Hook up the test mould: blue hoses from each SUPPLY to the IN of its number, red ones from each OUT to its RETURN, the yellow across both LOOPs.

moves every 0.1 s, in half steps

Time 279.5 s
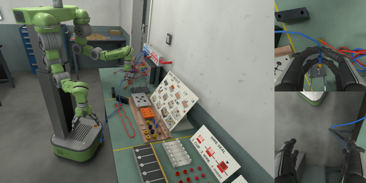C531 R436680430500600500593500536126t518426647i518574647m482574647r482426647e386634486 L491666565499600500496500600002t518507647i518489647m482489646r482511646e421620590

L516498533500486498500
L507498518
hold
L498498502502500500500
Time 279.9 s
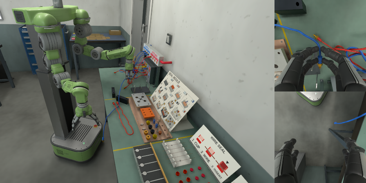C531 R436680430500600500593500536126t518426647i518574647m482574647r482426647e385634486 L494666571499600500487500599002t518507647i518489647m482489646r482511646e422620592

hold
L500500502500500500500
hold
L498498502
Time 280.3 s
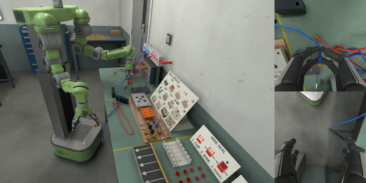C531 R436680430500600500593500536126t518426647i518574647m482574647r482426647e386634486 L494666571499600500487500599002t518507647i518489647m482489646r482511646e422620591

hold
hold
hold
hold
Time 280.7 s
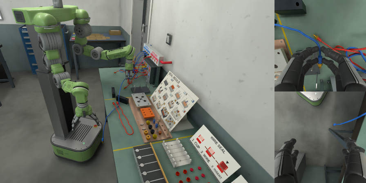C531 R436680430500600500593500536126t518426647i518574647m482574647r482426647e385634486 L494666571499600500487500599002t518507647i518489647m482489646r482511646e422620591

hold
hold
hold
hold
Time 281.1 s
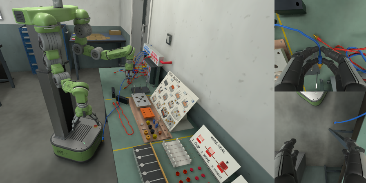C531 R436680430500600500593500536126t518426647i518574647m482574647r482426647e386634486 L494666571499600500487500599002t518507647i518489647m482489646r482511646e422620591

hold
hold
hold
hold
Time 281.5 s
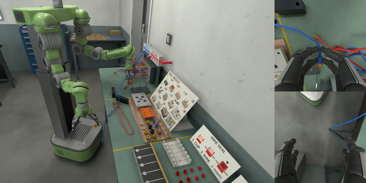C531 R436680430500600500593500536126t518426647i518574647m482574647r482426647e385634486 L494666571499600500487500599002t518507647i518489647m482489646r482511646e422620591

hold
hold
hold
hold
